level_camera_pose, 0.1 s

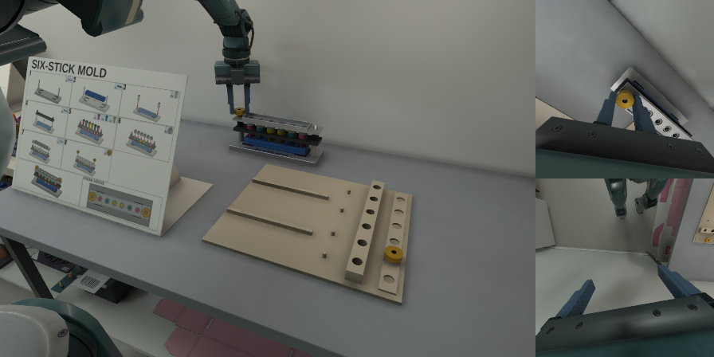R 61 -68 -117, 0 100 0, 8 0 100, 110. L -77 314 838, 0 100 0, 100 0 9, 29. Base. Camera 425, 0 54 84, 100 0 0
R515483221500600500508500600110 L481579460500600500600500509029 B500500500

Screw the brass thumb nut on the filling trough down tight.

L481579460500600500599500516044
